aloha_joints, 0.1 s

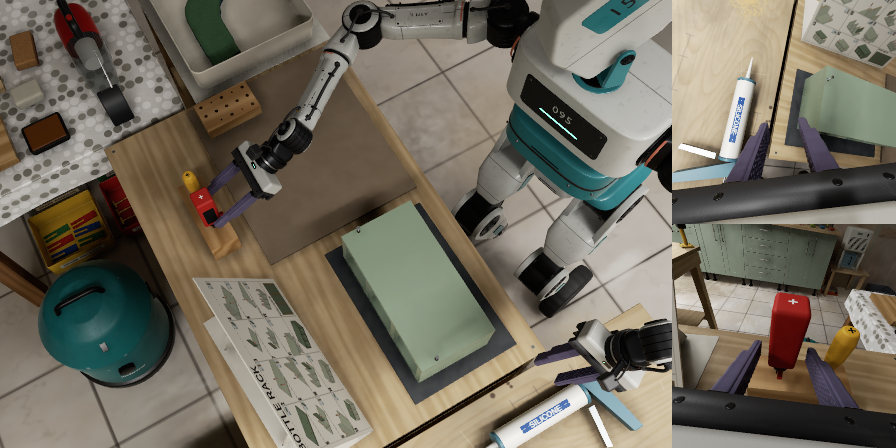R joints 80 50 -88 72 35 -39 -118, 763 -421 148, 85 -18 -50, -21 -98 0, 68. L joints 101 74 -82 101 104 -81 -140, 500 329 244, 34 -33 -88, 12 -92 38, 44. Torso joints 330. Base. Camera 944 314 1628, -22 -32 -92, -75 66 -5
[1.763, 1.284, -1.423, 1.762, 1.818, -1.412, -2.445, 0.35, 1.393, 0.874, -1.536, 1.254, 0.607, -0.680, -2.053, 0.53, 0.330, 0.000, 0.000, 0.000]

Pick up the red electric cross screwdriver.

[1.763, 1.285, -1.423, 1.762, 1.819, -1.412, -2.445, 0.35, 1.383, 0.818, -1.541, 1.143, 0.626, -0.626, -2.083, 0.53, 0.330, 0.000, 0.000, 0.000]
